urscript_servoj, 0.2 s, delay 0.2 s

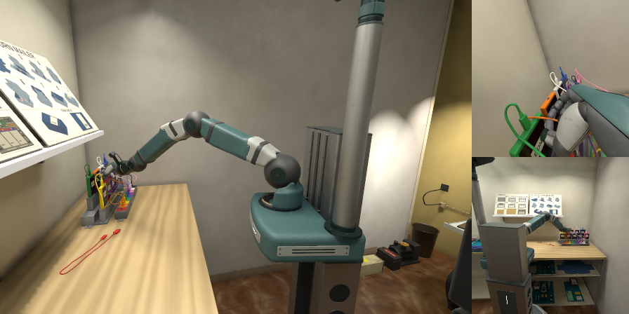R joints 28 61 66 -16 68, 821 -358 180, 85 18 -50, 25 -97 7, 0, tips 17 36 105, 19 53 107, 7 42 67. Torso joints 650. Base. Camera 251 696 501, -6 -98 -20, -100 6 3
servoj([0.4834, 1.0645, 1.1446, -0.2751, 1.1851])
rq_move(255)
set_thumb([0.017, 0.036, 0.105])
set_index([0.019, 0.053, 0.107])
set_middle([0.007, 0.042, 0.067])
set_torso([0.650])
set_base([0.000, 0.000, 0.0000])

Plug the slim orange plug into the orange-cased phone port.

rq_move(244)
set_thumb([0.018, 0.034, 0.106])
set_index([0.017, 0.061, 0.108])
set_middle([0.007, 0.043, 0.073])
set_base([0.000, 0.000, -0.0002])
